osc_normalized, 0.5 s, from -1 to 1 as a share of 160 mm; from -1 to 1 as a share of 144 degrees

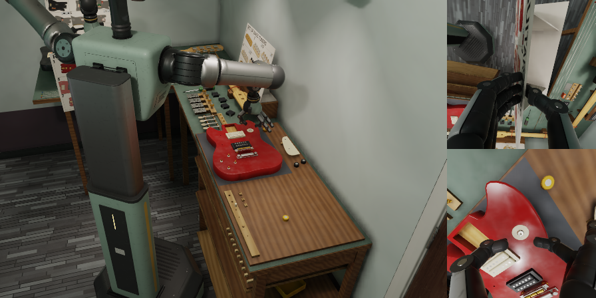R 543 -355 81, 1 0 -100, 0 -100 0, 38, tips 0 -30 129, 23 103 129, 0 26 130, -23 102 130. L 434 413 401, 5 5 -100, 72 69 7, 0, tips 0 9 144, 23 -6 146, 0 -6 146, -23 -6 146. Base. Camera -1059 -747 1122, 77 26 -59, 33 -94 2

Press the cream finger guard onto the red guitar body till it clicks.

[-0.005, -0.001, 0.148, 0.000, 0.000, 0.000, 0.43, 0.000, 0.000, 0.000, 0.000, 0.000, 0.000, 0.000, 0.000, 0.000, 0.000, 0.000, 0.000, 0.000, 0.000, 0.000, 0.000, 0.000, 0.000, 1.00, 0.000, 0.000, 0.000, 0.000, 0.000, 0.000, 0.000, 0.000, 0.000, 0.000, 0.000, 0.000, 0.000, 0.000, 0.000]
